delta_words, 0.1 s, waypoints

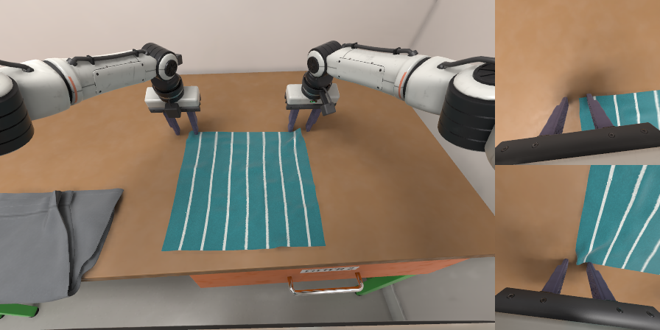R 165 507 539, -1 97 23, -100 0 -4, 46. L -191 505 523, -1 97 22, 100 0 5, 46. Base. Head -1 53. Camera 1324, 0 80 61, 100 0 0

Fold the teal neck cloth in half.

R up 30 near 10 tipnear 1 L up 30 near 10 tipaway 0 B500500500 E500498
